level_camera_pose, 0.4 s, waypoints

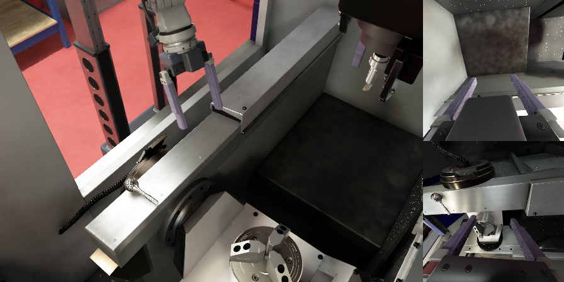R -21 543 531, 24 91 -34, 78 3 63, 80. L 378 565 759, 0 100 0, -62 0 -78, 80. Camera 1775, 0 77 64, 100 0 0
R495636383524591466578503563080 L595641440500600500438500422080

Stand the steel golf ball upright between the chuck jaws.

R462628358533578446585501552080 L594641440
